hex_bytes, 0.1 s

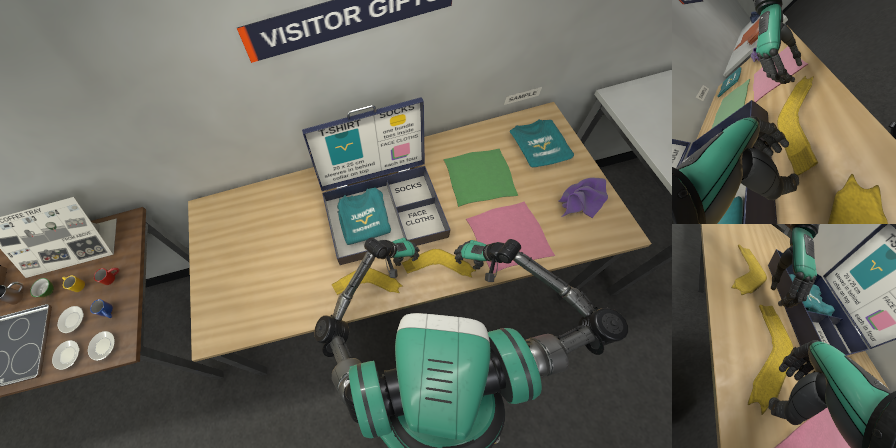R 274 1405 540, 1 100 0, -85 1 52, 42, tips 15 18 124, 21 75 125, 4 75 125, -12 76 122, -28 78 109. L 48 1404 566, 1 100 1, -93 1 -36, 42, tips 15 -18 124, 21 -76 125, 4 -75 125, -13 -76 121, -28 -78 109. Base. Camera 2270, -14 87 47, 99 16 0

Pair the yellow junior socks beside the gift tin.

80C7F183F8008008009008008008008008008008008008008008008008008008008107F3835800800800909800800800800800800800800800800800800800800800800800800
